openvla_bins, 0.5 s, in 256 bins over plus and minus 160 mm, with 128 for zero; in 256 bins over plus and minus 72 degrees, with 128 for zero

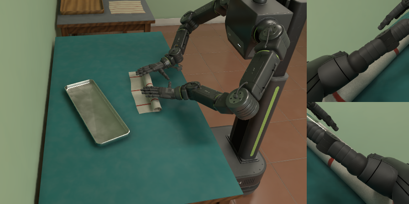R -20 -110 1548, -44 85 27, -72 -17 -67, 81, tips 104 15 35, 23 121 81, 4 129 86, -14 121 81, -32 104 71. L 12 -10 1427, -55 55 63, 82 49 29, 81, tips 104 -15 34, 22 -120 81, 4 -129 85, -14 -122 82, -32 -103 71. Base. Camera 895, 4 -77 -63

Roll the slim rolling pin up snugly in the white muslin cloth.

136 127 130 128 128 128 255 128 128 128 128 128 128 128 128 128 128 128 128 128 128 128 136 127 129 128 128 128 255 128 128 128 128 128 128 128 128 128 128 128 128 128 128 128 128 128 128
